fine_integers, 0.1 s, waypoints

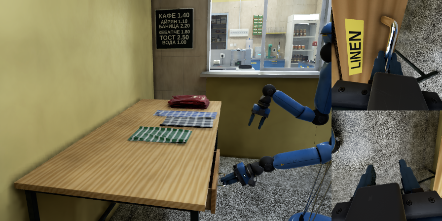R 458 -200 862, 30 1 -95, 95 0 30, 50. L 622 209 691, 87 0 -50, -50 -1 -87, 12. Base. Camera 611 1436 1359, 23 -94 -25, -97 -23 -2
45841,-20014,86240,20580,20629,3338,4981,62215,20859,69056,-15878,15808,-9194,1181,0,0,0

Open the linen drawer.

45664,-20009,86336,20683,20560,3361,4981,55940,20947,69029,-15821,15877,-9144,0,-13,14,0
